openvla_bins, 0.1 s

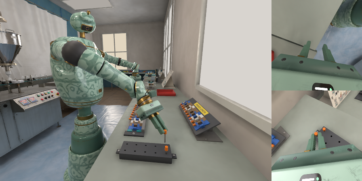R 110 161 514, 50 79 -35, -74 19 -64, 10. L -2 -29 1289, 1 98 22, -100 3 -7, 42. Base. Camera 365, -2 -98 -21

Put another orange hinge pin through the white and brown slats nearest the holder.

119 121 138 145 147 117 0 128 128 128 128 128 128 96 128 128 128
